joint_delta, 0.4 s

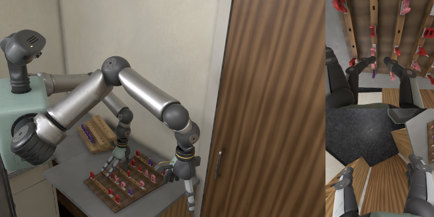R joints 128 -11 112 97 72 35 95, 501 -452 1297, 0 0 -100, 0 100 0, 126, tips 0 -75 145, 23 74 147, 0 74 147, -23 74 147. L joints 80 29 -107 99 -71 -8 -4, 463 129 972, -6 -1 -100, 95 30 -6, 17, tips 0 18 145, 23 -102 130, 0 -17 146, -23 -100 132. Torso joints 931. Base. Camera 101 -1130 2006, 38 81 -45, 92 -40 5

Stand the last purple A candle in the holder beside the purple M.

R500500500501500500500500 L483370522399484509552501t500501500i500500500m500500500r500496496 B500500500
